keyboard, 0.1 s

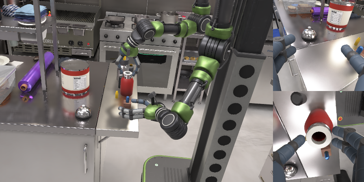R 2 524 1161, 1 100 -1, 100 -1 -8, 47, tips 0 -32 146, 12 32 146, -12 31 147. L 16 547 873, -86 17 48, 48 0 88, 81, tips 0 50 146, 12 -48 147, -12 -48 147. Base. Camera 652, 4 48 88, 100 -9 0

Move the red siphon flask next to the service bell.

R> f3 z3 thumb 0 4 0 index 0 -3 0 middle 0 -3 0
